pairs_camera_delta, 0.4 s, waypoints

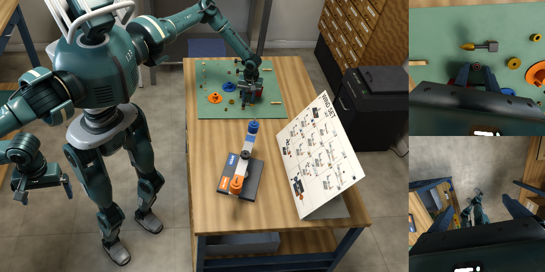R -439 171 1017, -4 68 73, -98 11 -16, 110. L 208 -178 1737, -2 68 73, -98 -17 13, 33. Base. Camera 1182, 4 -67 -74

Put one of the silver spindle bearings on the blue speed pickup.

R: position x=+0 y=+0 z=+0 rotation rx=+0.0 ry=+0.2 rz=-0.4 | L: position x=-1 y=+6 z=+7 rotation rx=+0.0 ry=+0.0 rz=+0.0 | base forward=+0 left=+0 turn_left=+0.0
